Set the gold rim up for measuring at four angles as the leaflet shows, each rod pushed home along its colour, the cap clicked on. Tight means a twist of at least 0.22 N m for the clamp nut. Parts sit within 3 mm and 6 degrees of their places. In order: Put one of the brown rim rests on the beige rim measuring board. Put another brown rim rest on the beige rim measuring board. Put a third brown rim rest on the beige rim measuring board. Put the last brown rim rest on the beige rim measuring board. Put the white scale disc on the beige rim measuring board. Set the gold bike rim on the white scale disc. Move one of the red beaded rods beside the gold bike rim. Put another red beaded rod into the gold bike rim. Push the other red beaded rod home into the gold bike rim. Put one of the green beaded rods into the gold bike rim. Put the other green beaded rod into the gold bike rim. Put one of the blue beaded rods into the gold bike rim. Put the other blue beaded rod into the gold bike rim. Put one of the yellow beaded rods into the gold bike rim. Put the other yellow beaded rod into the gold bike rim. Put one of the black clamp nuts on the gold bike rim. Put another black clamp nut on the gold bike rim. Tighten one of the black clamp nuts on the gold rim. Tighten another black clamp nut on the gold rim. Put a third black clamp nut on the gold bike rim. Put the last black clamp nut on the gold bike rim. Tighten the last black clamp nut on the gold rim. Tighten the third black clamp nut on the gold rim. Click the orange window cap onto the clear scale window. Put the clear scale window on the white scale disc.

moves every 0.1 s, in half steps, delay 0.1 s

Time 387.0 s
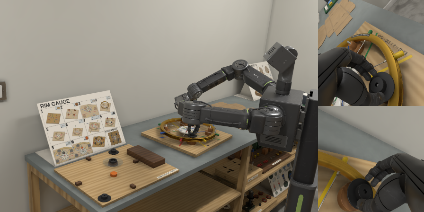C519 R549683747503600494465507593031t513518604i520563606m505561606r491534556l482533550e623606742 L555683683494600494431492428029t513482604i520440606m505440605r491466555l482467550e545627599

R501498502501366504500 L502498499506366498500e509396475
R501498502500370504500 L504498499506372498500e514408497
R502498499499374503500 L503496497504374499500e512438508
R502496499499372503500 L503496497504372499500
R500496500500370504500 L500496500503366501500
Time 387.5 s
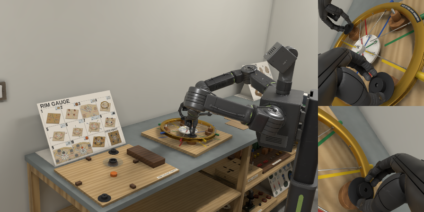C519 R550683747508600498405508531030t513518604i520560605m505561606r491534556l482533550e639614752 L555683683501600492513492401029t513482604i520440606m505440605r491466555l482467550e546610593

R500496500500366504500 L498496501503360501500
R498498501498362505500 L498498501503356503500e520492582
R499498498497356503500 L500498500503354503500e534476601
R500498496496354501500 L501498497501354504500e557446621
R501502493495368504500 L501502497499370503500e563446615
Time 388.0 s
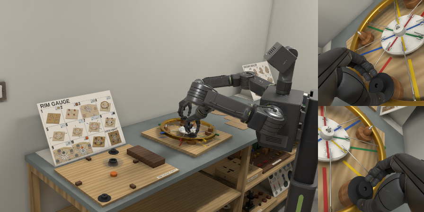C519 R550683748506600505418508443030t513518604i520561605m505561606r491534556l482533550e639623753 L555683683506600497587493452029t513482604i520440606m505440605r491466555l482467550e548608605

R501512493497410503500 L500512496499408503500
R501520493497468503500 L500520496499466503500
R500518496500538500500 L503518497499536503500
R501510497502592499500e561482529 L503510497498594501500e465520439
R502508499502626499500e575464532 L503508497497628499500e449540404
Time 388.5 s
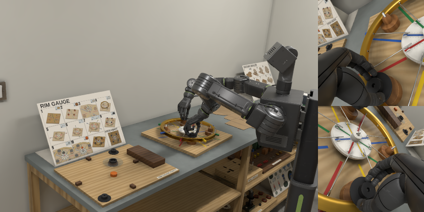C519 R549685748503600505443505418029t513518604i520560605m505560605r491534556l482533550e629629749 L555685683505600500599495485029t513482604i519439605m505440605r491466555l482467550e556602618

R500508500500640500500 L502508499497640499500i501500500
R500508500499640503500i500501501 L501508497499640498500
R502508499499636503500e526450505 L501508497500638500500i501501499
R502508499499628503500e506462498 L501508497499632498500i500501500
R502508499499622503500i499502501 L501508497499626498500i500502500
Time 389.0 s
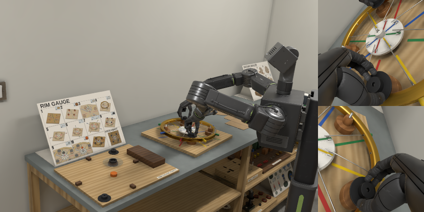C519 R549685747507600501400507495029t513518604i520559605m505560605r491534556l482533550e641620753 L555685683503600494549494413030t513482604i520438605m505440605r491466555l482467550e548606601

R501508502501618502500i499502501 L500506500502618499500
R501508502501614502500 L498506501502614499500e482562477
R501508502502612499500 L498506501502612499500i500502501
R501508502502620499500i499503500m501501500e432492469 L499506498499620498500i500502501
R503508501502630499500e414488457 L501506497499632498500
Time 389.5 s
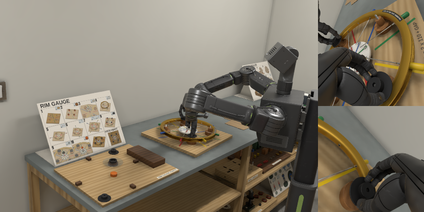C519 R549685747504600496425506566029t513518604i520559605m505560605r491534556l482533550e637616751 L555685683497600494473493404029t513482604i520440605m505440605r491466555l482467550e545612595

R503508501502640499500i500504501e401474441 L503508497501642497500
R504508499502640499500i500504501m500502501e392464425 L503508497500642496500
R502506499502606499500e413468433 L503508497500610496500
R502506499502564499500
Ri500505501m500502501 Li500501500
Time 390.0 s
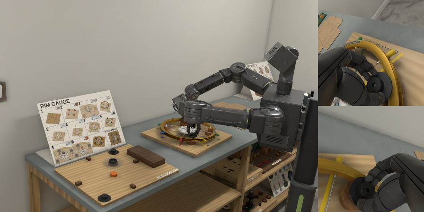C519 R549685747500600494500506600029t513518604i519559605m506560605r491534556l482533550e620611741 L555685683495600497410494457029t513482604i520440606m505440605r491466555l482467550e546628604

Ri501505501 L502506499500510500500
hold
Ri501506501 Li500499500
Rm499502501
L499504498
R503496501i501506501e495490493 L499494498
R503484501500496500500e500482496 L499484498501496502500i500498500
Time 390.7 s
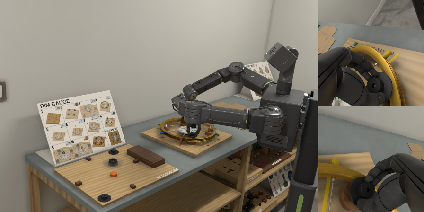C519 R549685747500600495507505600030t513518604i520559605m505561605r491534556l482533550e617609738 L555685683495600498407495464029t513482604i520441605m505440605r491466555l482467550e547629607

R501482502500460500500i501507501e523476510 L500482500501460502500
R502484499500418500500i500501500m501500500 L502484499501416502500
R503492497498380501500i499497499m500499499e582514560 L503490497501378502500e486450426
R504494494500362500500i499495499e600544572 L503494497500362500500e492426432
R503496497501362502500 L504496499504362499500i500501500
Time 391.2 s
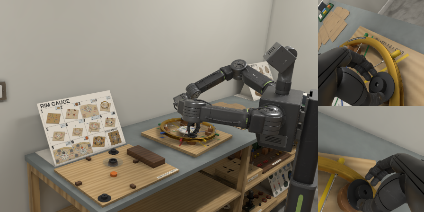C519 R549683748502600494475506597032t513518604i520564606m505562606r491534556l482533550e623606742 L555683683494600495424493435030t513482604i520439605m505439605r491466555l482467550e545625600

R503498501501370502500 L503498501504370499500
R501498502500378504500 L502496499506378498500
R502498499499384503500 L503498497504384499500e523420521
R502496499499388503500 L504498494504386499500e513464516
R499496498499382503500 L501498497504380499500
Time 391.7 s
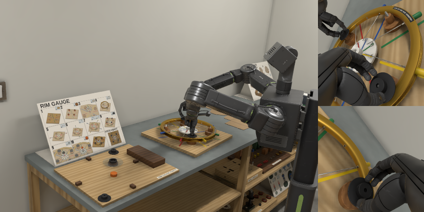C519 R550683747507600498410507542030t513518604i520561605m505561605r491534556l482533550e639613752 L555683683499600493501493400029t513482604i520440605m505439605r491466555l482467550e548604596

R497496499499374503500 L498496501504372500500
R497498499499366503500 L498496501503362501500
R500498500497358503500 L498496501501356504500e523500585
R501498497495354504500 L502498499501352502500e539486603
R502498495495352504500 L501498497499350503500e560466618
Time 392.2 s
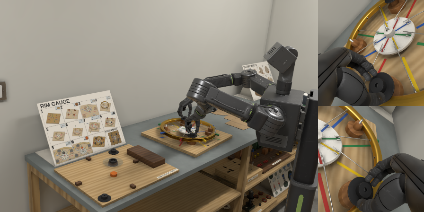C519 R550683748508600504409509460030t513518604i520561605m505561605r491534556l482533550e639622753 L555683683506600496576493436029t513482604i520440605m505439605r491466555l482467550e550604604

R501504493495378504500 L503506497499378503500
R501516493497422503500 L502516495499422503500
R501522493498490501500 L503522497499490503500e512502523
R500518496502558499500 L502518495499556503500
R501508497502608499500 L503508497498608501500e458522426
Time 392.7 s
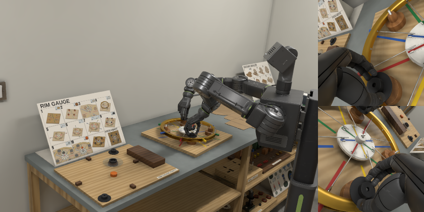C519 R549685748502600505456505410030t513518604i520560605m505561605r491534556l482533550e627629747 L555685683506600500600494500029t513482604i520440605m505439605r491466555l482467550e557601620

R502508499502636499500m501500501 L504508499499636498500e434560389
R501508502500644500500i500502501 L502508499499644498500e435568380
R500508500499644503500 L497508499500646500500e455548397
R502508499499638503500e526460507 L499508496500642500500i501500501e476520423
R502508499500630504500e509478501 L501508497500634500500
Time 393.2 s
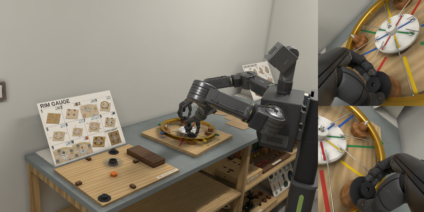C519 R549685748507600503405508471029t513518604i520560605m506560605r491534556l482533550e640622753 L555685683504600496569494428029t513482604i520440605m505440605r491466555l482467550e548607603

R503508501499624503500 L501508497499626498500m501499501
R501508502501622502500i500502501 L500508500502622499500e483556468
R500508500501620502500 L498508501502620499500e478596472
R500508500503624501500m499501501e435490472 L497508499502624499500m500499500e478618489
R500508500502634499500e418486462 L499508498499634498500e492614518
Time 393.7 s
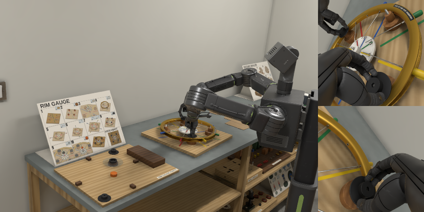C519 R550685747505600497415506552029t513518604i520560605m506560605r491534556l482533550e639618752 L556685683499600494490494401028t513482604i520441605m506441605r491466555l482467550e545612594

R503510501502642499500i499503501e400470445 L501508497499644498500i500498501e503594551
R503508503502646499500i500504501e391468432 L503508497499650496500e515566580
R503502501502624499500e403462431 L503502497500628496500e517536581
R503490501502582499500m500503500 L504490499501586497500
R503484501502518499500i500505500e481470480 L503484501501520497500
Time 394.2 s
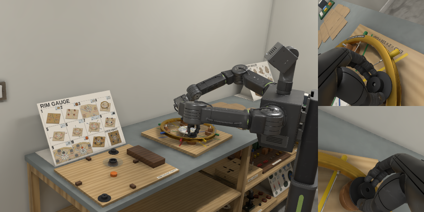C519 R549685747500600494489506599028t513518604i520559605m505559605r491534556l482533550e622613743 L555685683494600496415493447030t513482604i520440606m506439605r491466555l482467550e545628603

R503482501500450500500e529472512 L504484500500450500500
R504486499500398500500i500501500m501500500 L504486499501396502500
R504492494500368500500i500498500m500499500e588518558 L505492496501366502500i500501499
R502496495500362500500m500499500e594540562 L503494497502358499500e496430437
R501498497501364502500m500499500 L502496499504364499500
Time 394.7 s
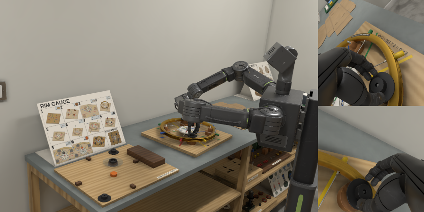C519 R549683748503600494464507593032t513518604i520563606m505562605r491534556l482533550e626609745 L555683683495600494432492427030t513482604i520439606m506439605r491466555l482467550e544624598

R501498502501370502500 L502498499504370499500
R503498501500374504500i500499500 L504498499504376499500e515426505
R502496499499376503500 L506496498504376499500
R501496497500374504500 L503496497504372500500
R497496499500368504500 L498496501505366502500
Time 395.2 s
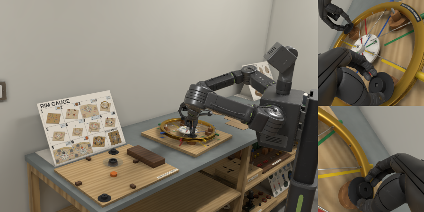C519 R550683747508600498405508531030t513518604i520561606m505561605r491534556l482533550e640615752 L555683683501600492513492401029t513482604i520440605m506439605r491466555l482467550e546608595

R498498501497362503500 L498496501503358503500
R500498500497358503500 L498498501503354503500e525492589
R501498497497354503500e428548475 L500498500501350502500e545470611
R500496496495352504500 L501498497501350502500e568444626
R500504494495378504500 L500504496499378503500e563456608
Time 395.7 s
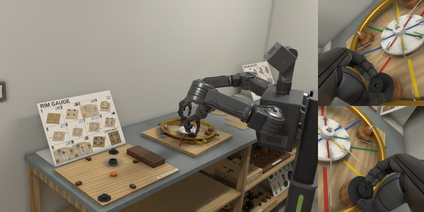C519 R550683748507600505418508443030t513518604i520561606m505561605r491534556l482533550e637625752 L555683683506600497587493452029t513482604i520440605m506439605r491466555l482467550e550606607

R501516491497422503500 L500516496500422504500
R501522493498490501500 L500520496499490503500
R502518495502558499500 L503516497499556503500
R502510499502608499500 L503508497498608501500e454528423
R502508499502636499500 L504508499497636499500e437558390
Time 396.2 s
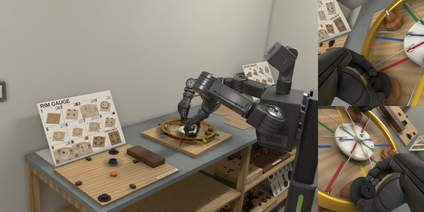C519 R549685748503600505449505414029t513518604i520559605m505560605r491534556l482533550e628629748 L555685683506600500600494493029t513482604i520440605m506440605r491466555l482467550e557601619

R501508502500642500500i500502500 L502508499499644498500e440562382
R500510500499642503500 L499508498499642498500e457544397
R500510500499634503500 L499508498500638500500e476520423
R502508499500628504500i499502501e501464497 L501508497500632500500i500501501
R502508499499622503500m500502501e486478493 L501508497500626500500
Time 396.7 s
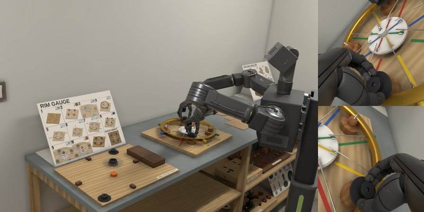C519 R549685747507600502401507488029t513518604i520560605m505559605r491534556l482533550e641619753 L555685683503600495555494417030t513482604i520439605m506440605r491466555l482467550e547608600

R503508501501622502500 L499508498502622499500e485548467
R501508502501620502500 L498508501502620499500e479592474
R501508502503624501500 L497508499501624497500
R500508500502632499500e421490463 L499508498499632498500i500499501
R501508502502640499500m500502501e405488450 L501508497499642498500i500499501
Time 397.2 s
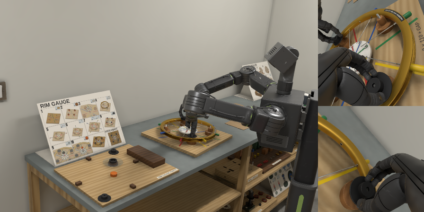C519 R550685747505600496424506564029t513518604i520560605m505560605r491534556l482533550e636616751 L555685683498600494476494403029t513482604i520440605m506439605r491466555l482467550e544617594

R503510501501646497500i500503501m500503501e390470430 L503508497499648498500e511566577
R503508501502628499500e399464426 L503508497501632497500e518542583
R502508499502588499500i500504501e428474443 L502508499501590497500
Ri500505501e461486466 Li501499500
Rm500504501
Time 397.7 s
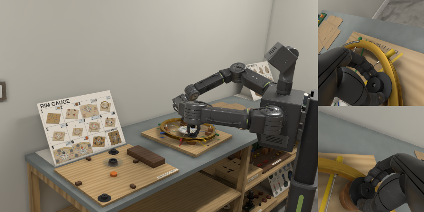C519 R549685747500600494500506600029t513518604i520559605m505560605r491534556l482533550e618610740 L555685683495600498410494457029t513482604i519440606m506439605r491466555l482467550e546629605

Ri500506501 L502508499i501498500
Rm501504501
Ri500506501
Li501497500
R503502503i500506501 L502500499
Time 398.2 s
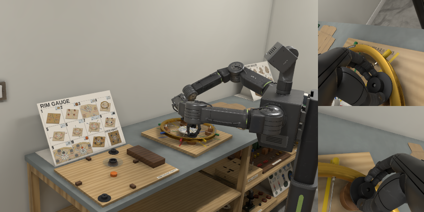C519 R549685747500600495507505600030t513518604i520559605m506561605r491534556l482533550e616609738 L555685683495600498407495464029t513482604i520441605m506439605r491466555l482467550e547629607

R503490503e501490497 L502488499i501497501
R503482503500480500500i500507501e515480505 L502482499500480500500i500496501
R503482501500436500500m500502501e539478523 L502482499500438500500
R503488497498394501500i500499500m499498500e571494547 L501486497500394500500i499501500
R504494494498364501500i500495499e597530569 L502492495500364500500
R502496495499358503500m500497499e601548570 L501496497502356499500i500502500
